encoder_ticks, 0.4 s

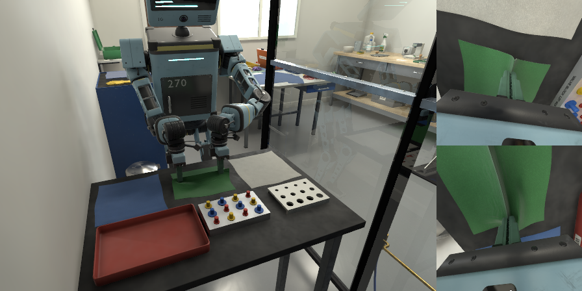R joints 42 -14 -7 81 -10 -107 97, 516 -118 40, 8 1 -100, 100 3 8, 2. L joints 72 14 -74 77 54 -88 -29, 509 59 40, 8 1 -100, 100 4 8, 2. Torso joints 490. Base. Camera 1409 -188 629, -86 23 -45, 26 96 -2
2531,1893,1973,2975,1937,833,3152,2,2866,2207,1211,2923,2661,1046,1718,2,490,0,0,2048

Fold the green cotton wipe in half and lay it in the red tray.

2498,1923,1922,3107,1963,829,3179,3,2884,2242,1202,3047,2595,1022,1799,3,490,0,0,2048
